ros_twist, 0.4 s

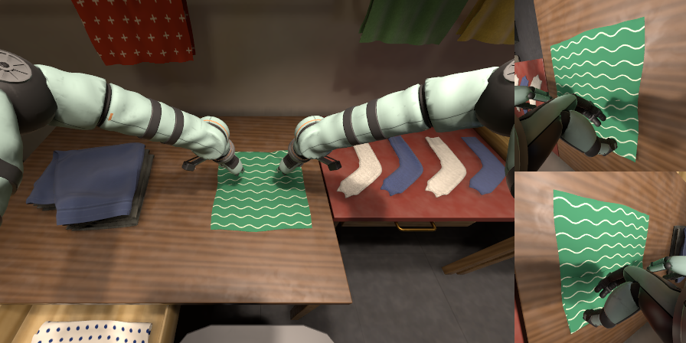R 593 -113 838, 66 -33 -68, -23 77 -59, 32, tips 13 17 105, 18 62 105, 4 62 105. L 592 91 837, 66 33 -68, 23 77 59, 32, tips 12 -17 105, 18 -62 105, 4 -62 105. Base. Head 0 41. Camera 161 0 1331, 63 0 -77, 0 -100 0

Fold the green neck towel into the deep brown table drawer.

right_twist: {linear: {x: 0.035, y: 0.006, z: 0.008}, angular: {x: 0.35, y: 0.01, z: -0.59}}
right_gripper: {position: 0.033}
right_thumb: {thumb_x: 0.002, thumb_y: -0.004, thumb_z: 0.000}
right_index: {index_x: 0.000, index_y: 0.002, index_z: 0.000}
right_middle: {middle_x: 0.000, middle_y: 0.000, middle_z: 0.000}
left_twist: {linear: {x: 0.033, y: -0.006, z: 0.009}, angular: {x: -0.33, y: 0.02, z: 0.59}}
left_gripper: {position: 0.032}
left_thumb: {thumb_x: 0.000, thumb_y: 0.000, thumb_z: 0.000}
left_index: {index_x: 0.000, index_y: 0.000, index_z: 0.000}
left_middle: {middle_x: 0.000, middle_y: 0.000, middle_z: 0.000}
cmd_vel: {linear: {x: 0.000, y: 0.000}, angular: {z: 0.000}}
head: {pan: 0.00, tilt: 0.00}
